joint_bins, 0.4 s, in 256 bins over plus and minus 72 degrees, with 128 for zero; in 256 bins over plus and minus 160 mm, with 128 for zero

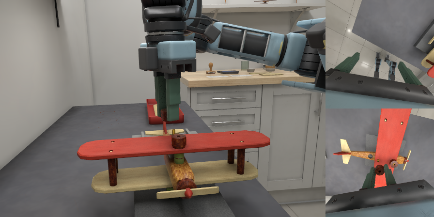R joints 136 32 -87 90 -78 100 -128, 544 -162 179, -1 0 -100, -13 99 0, 25. L joints 145 41 -90 112 -68 97 -108, 445 169 202, 0 0 -100, 0 -100 0, 110. Torso joints 322. Base. Camera 713 254 288, -35 -91 -22, -93 36 -3

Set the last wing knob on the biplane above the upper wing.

127 129 128 129 127 127 122 45 128 128 128 128 128 128 128 255 128 128 128 128
